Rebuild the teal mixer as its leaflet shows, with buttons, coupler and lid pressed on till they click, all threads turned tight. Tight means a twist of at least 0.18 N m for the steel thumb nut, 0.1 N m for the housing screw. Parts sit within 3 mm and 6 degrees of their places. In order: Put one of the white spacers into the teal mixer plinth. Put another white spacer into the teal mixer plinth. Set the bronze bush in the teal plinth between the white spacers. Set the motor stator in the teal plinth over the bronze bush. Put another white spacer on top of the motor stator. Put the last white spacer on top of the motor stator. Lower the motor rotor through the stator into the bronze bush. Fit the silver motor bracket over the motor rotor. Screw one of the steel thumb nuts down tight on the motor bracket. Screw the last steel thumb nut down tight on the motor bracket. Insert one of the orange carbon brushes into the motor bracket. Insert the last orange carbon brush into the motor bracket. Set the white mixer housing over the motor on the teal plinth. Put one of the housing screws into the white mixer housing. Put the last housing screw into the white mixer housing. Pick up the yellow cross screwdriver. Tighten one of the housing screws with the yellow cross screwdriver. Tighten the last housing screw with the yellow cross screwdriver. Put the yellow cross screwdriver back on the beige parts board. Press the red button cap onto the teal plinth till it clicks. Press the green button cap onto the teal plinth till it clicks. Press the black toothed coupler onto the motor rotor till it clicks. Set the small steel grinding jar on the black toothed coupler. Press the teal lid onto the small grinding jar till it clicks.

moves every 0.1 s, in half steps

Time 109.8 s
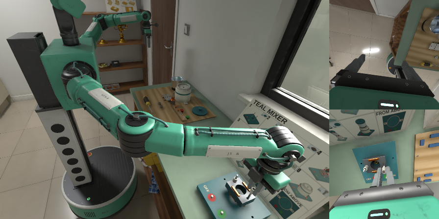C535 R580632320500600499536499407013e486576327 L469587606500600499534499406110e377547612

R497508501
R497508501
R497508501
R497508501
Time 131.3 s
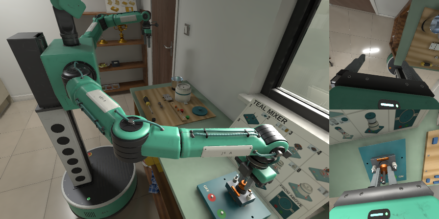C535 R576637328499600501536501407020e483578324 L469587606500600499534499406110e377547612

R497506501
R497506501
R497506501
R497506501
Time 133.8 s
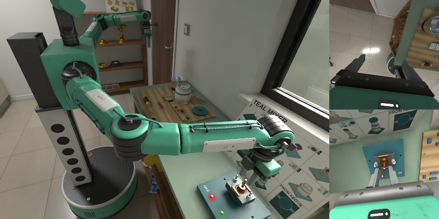C535 R576626329499600501536501407029e483576324 L469587606500600499534499406110e377547612

R478442558500500500504
R469476585
R464502600500500500505
R463512602
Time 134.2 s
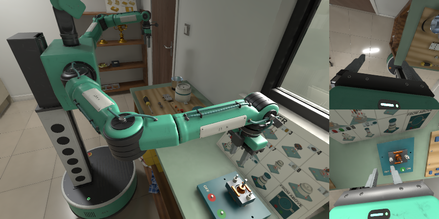C535 R570620346500600500536500407038e481574322 L469587606500600499534499406110e377547612

R463514602502500501504
R462516604e510502507
R463516607500500500505e517498515
R464516605e519502516
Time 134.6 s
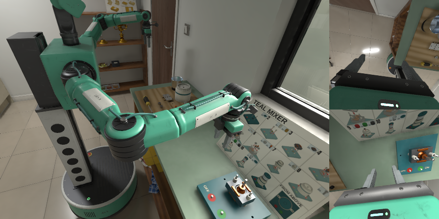C535 R562623369500600500536500407047e482574323 L469587606500600499534499406110e377547612

R463514602500500500504e522504520
R463514602e526502524
R463516602502500501505e533502532
R462516604e536504536
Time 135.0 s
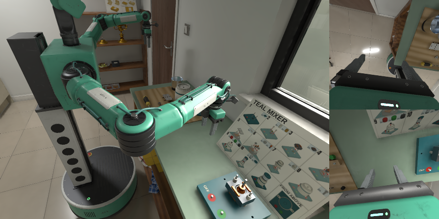C535 R554627392500600500536500407056e487575327 L469587606500600499534499406110e377547612

R462514604502500501504e539504542
R463514602500500500500e540506545
R463514602500500500505e540504549
R463514602e542504554
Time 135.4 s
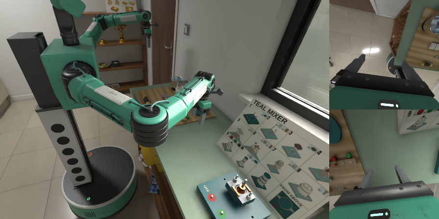C535 R546631415500600500536500407065e495576337 L469587606500600499534499406110e377547612

R463514602500500500504e545506562
R463516602e543506566
R463516602502500501505e541506570
R461516601e540506576
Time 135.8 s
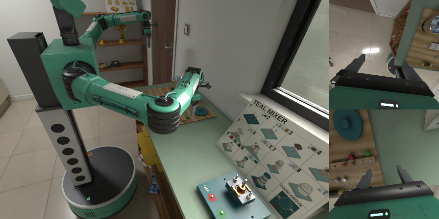C535 R539634438500600500536500407074e505577351 L469587606500600499534499406110e377547612

R461514601500500500504
R463514602
R464516600501500498505
R464514600
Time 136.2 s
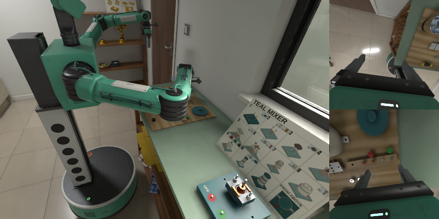C535 R531638460500600499536499407083e512579369 L469587606500600499534499406110e377547612

R464514600502500501504e523508598
R462514599e517504596
R462514599501500498505
R462516599
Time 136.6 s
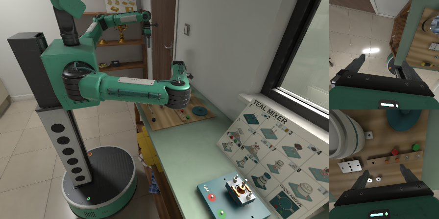C535 R523642483500600500536500407092e517580391 L469588606500600499534499406110e376547612

R463516602500500500505
R464514600
R464516594503500499503e490510598
R466520586
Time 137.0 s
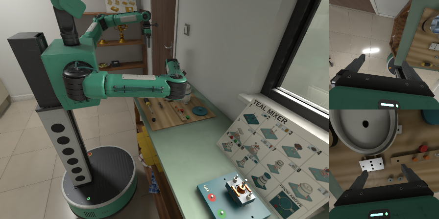C535 R515646506500600499536499407100e516583413 L469587606500600499534499406110e376547612

R475524564
R488530530
R497524505
R499510497
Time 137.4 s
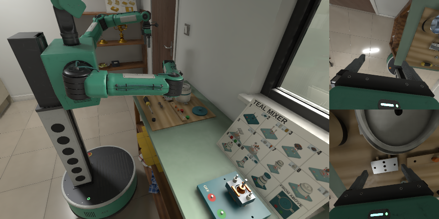C535 R512652515500600500536500407100e514587422 L469588606500600499534499406110e376547612

hold
hold
hold
hold
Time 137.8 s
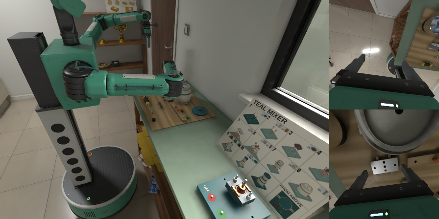C535 R512652515500600500536500407100e514587422 L469587606500600499534499406110e376547612

R501498494
R501500494
R500500496
hold
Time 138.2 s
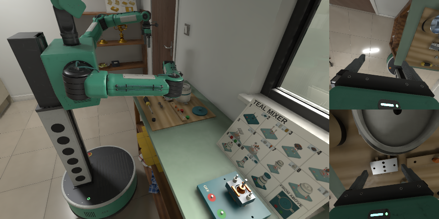C535 R512652514500600500536500407100e514587422 L469587606500600499534499406110e376547612

hold
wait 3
R499514497
R500530496
R500534496
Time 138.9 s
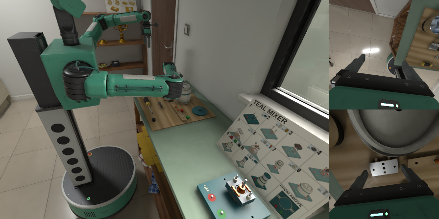C535 R512656514500600500536500407100e513589422 L469587606500600499534499406110e376547612

R499528497
R498514499
R499502497500500500500
R499498497
hold
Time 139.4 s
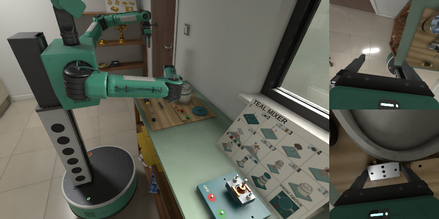C535 R512660514500600500536500407100e513592422 L469587606500600499534499406110e376547612

R499498497500500500483
hold
hold
hold
R498494499
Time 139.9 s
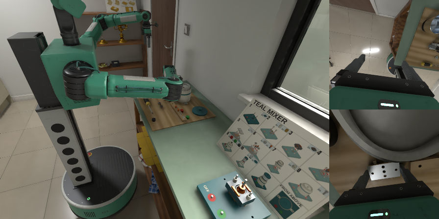C535 R512660514500600500536500407087e513592422 L469587606500600499534499406110e376547612

R498480499
R499466497e503478504
R499464497
R499468497
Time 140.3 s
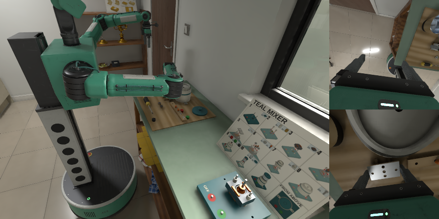C535 R512654514500600500536500407087e514588422 L469587606500600499534499406110e376547612

R499480497
hold
hold
R507490472
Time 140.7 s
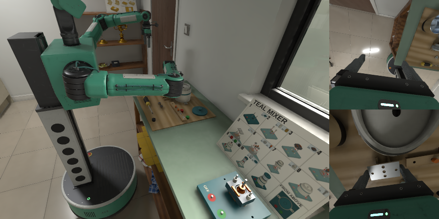C535 R512652514500600500536500407087e514587422 L469587606500600499534499406110e376547612

R518482442
R528478416
R532480400e511488410
R535480394e507484405
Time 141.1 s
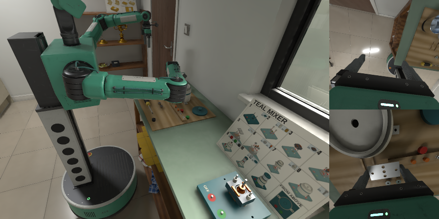C535 R518648498500600500536500407087e516585405 L469587606500600499534499406110e377547612

R536480395e502484403
R535482397e496490409
R534482396e491488406
R535480394
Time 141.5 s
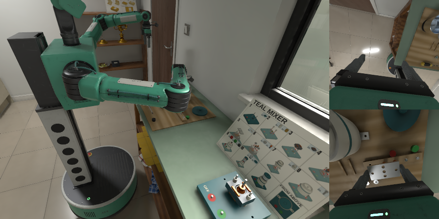C535 R526644475500600500536500407087e515581383 L469587606500600499534499406110e376547612

R536480395
R536480395
R535482394e473490420
R535482394e471486423
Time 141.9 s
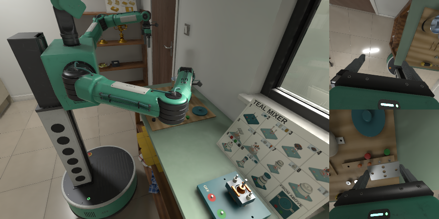C535 R534640452500600500536500407087e510580362 L469587606500600499534499406110e376547612

R536482395e466490425
R534482396e464496429
R535478397e462488432
R534482396e464494442
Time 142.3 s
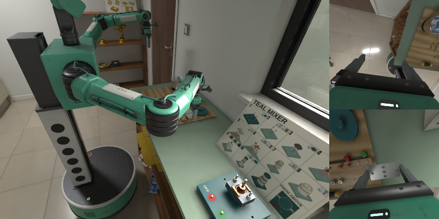C535 R542637429500600500536500407087e501577345 L469587606500600499534499406110e376547612

R535480397e462494446
R535482394e462496450
R534480396e464496455
R534480396e466496461
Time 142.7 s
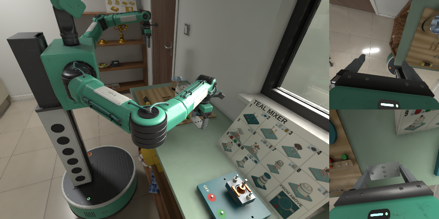C535 R550633406500600500536500407087e492576333 L469587606500600499534499406110e376547612

R534480396e469496467
R534480396e470496470
R533480398
R534482396
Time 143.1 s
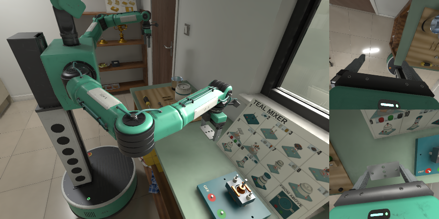C535 R558629383500600500536500407087e485575325 L469587606500600499534499406110e377547612

R534482396
R535482399
R534480401
R533480398e495494497
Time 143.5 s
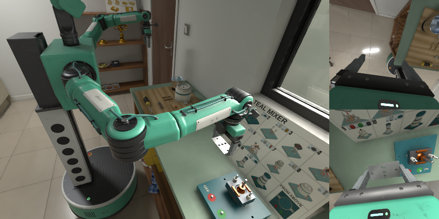C535 R566625361500600500536500407087e481575322 L469587606500600499534499406110e377547612

R534480396e501488503
R533480398498498499500
R533482402
R529498414
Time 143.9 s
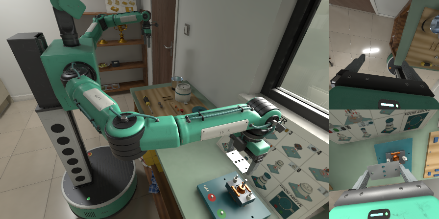C535 R573622338499600500536500407087e482574323 L469587606500600499534499406110e377547612

R524516429
R513526460
R504528487
R498518499
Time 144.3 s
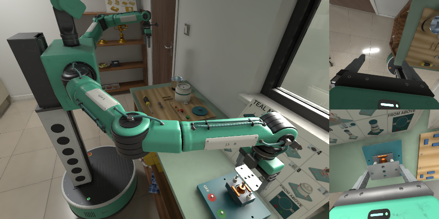C535 R577627328500600499537500407087e484575325 L469587606500600499534499406110e377547612

hold
hold
hold
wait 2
R496496504
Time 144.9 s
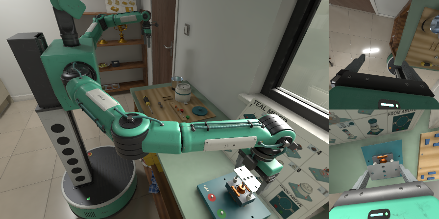C535 R577628328500600499536499407087e484575325 L469587606500600499534499406110e377547612

hold
hold
hold
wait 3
R497500501
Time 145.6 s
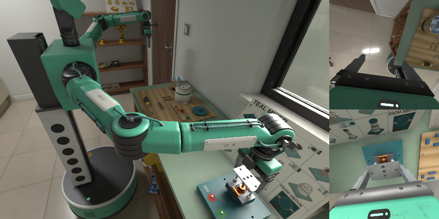C535 R577628328500600499536499407087e484575324 L469587606500600499534499406110e377547612

R497504501
R497508501
R498508499
R498508499
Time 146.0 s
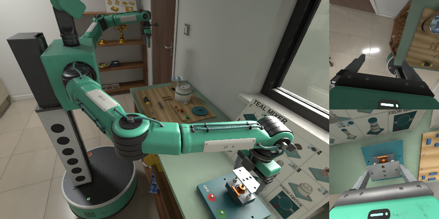C535 R577630328500600499536499407087e484576324 L469587606500600499534499406110e377547612

R497508501
R497508501
R497508501
R497508501
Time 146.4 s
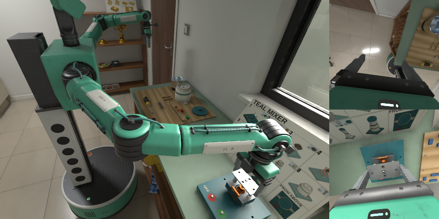C535 R577632328500600499536499407087e484577324 L469587606500600499534499406110e377547612

R497508501501502498500
R497508501
R497508501500500500500
R497508501
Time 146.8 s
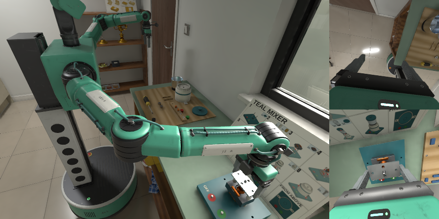C535 R577635328500600500536500407087e483578324 L469587606500600499534499406110e377547612

R498508499
R498508499
R497508501
R497508501
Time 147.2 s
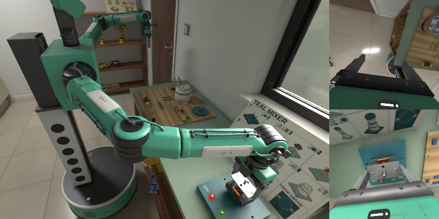C535 R577637328500600500536500407087e483578324 L469587606500600499534499406110e377547612

R498508499
R498508499
R497508501
R498508499
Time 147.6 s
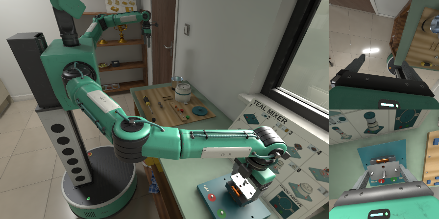C535 R577639328500600500536500407087e484579324 L469587606500600499534499406110e377547612

R498498499
hold
hold
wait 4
R497498501
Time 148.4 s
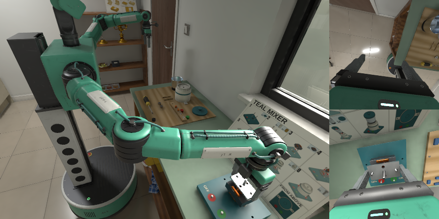C535 R577639328500600500536500407087e484579324 L469587606500600499534499406110e377547612

R497500501
hold
hold
hold
R496496503
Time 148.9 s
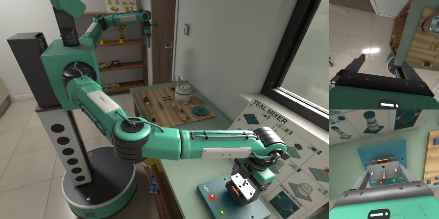C535 R577639328500600500536500407087e483579324 L469587606500600499534499406110e377547612

hold
hold
R498498499
R498500499
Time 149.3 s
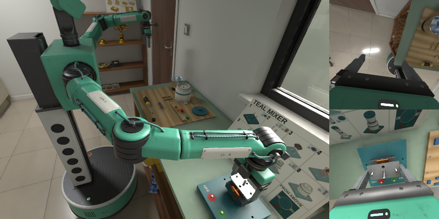C535 R577639328500600500536500407087e483579324 L469587606500600499534499406110e377547612

R498502499
R497502501
hold
hold
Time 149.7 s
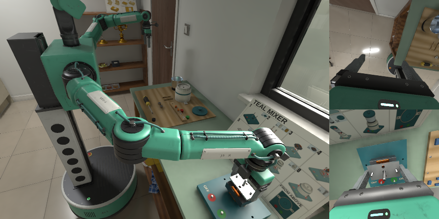C535 R577640328500600500536500407087e483579324 L469587606500600499534499406110e377547612

R498496499500500500510
R498498499500500500507
R497498501
R497484501
